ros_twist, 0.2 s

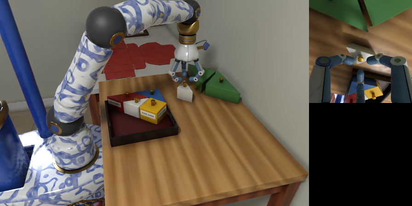R 497 112 941, 0 0 -100, -22 -98 0, 32, tips 0 -24 132, 21 12 132, -21 12 132. Base. Camera 208 -649 1384, 18 81 -56, 97 -23 -2

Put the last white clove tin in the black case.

twist: {linear: {x: 0.001, y: 0.002, z: -0.005}, angular: {x: -0.01, y: -0.01, z: -0.01}}
gripper: {position: 0.032}
thumb: {thumb_x: 0.000, thumb_y: 0.000, thumb_z: 0.000}
index: {index_x: 0.000, index_y: 0.000, index_z: 0.000}
middle: {middle_x: 0.000, middle_y: 0.000, middle_z: 0.000}
cmd_vel: {linear: {x: 0.000, y: 0.000}, angular: {z: 0.00}}
